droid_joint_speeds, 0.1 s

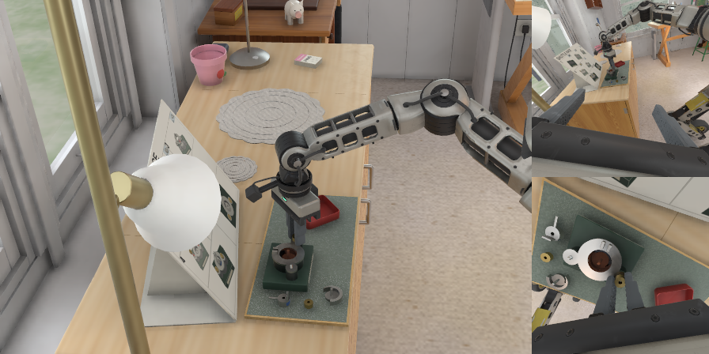R joints -62 133 44 70 -64 75 -21, 522 -395 72, 0 -1 -100, 53 -85 0, 15. L joints 42 48 -6 99 -56 88 -71, 425 202 253, 5 -96 -27, -90 7 -44, 110. Torso joints 218. Base. Camera 487 714 1015, 7 -81 -58, -100 -4 -5

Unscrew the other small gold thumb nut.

[-0.04, 0.00, 0.09, 0.02, -0.12, 0.05, -1.87, 1.00, 0.00, 0.00, 0.00, 0.00, 0.00, 0.00, 0.00, 0.00, 0.000, 0.000, 0.000, 0.00]
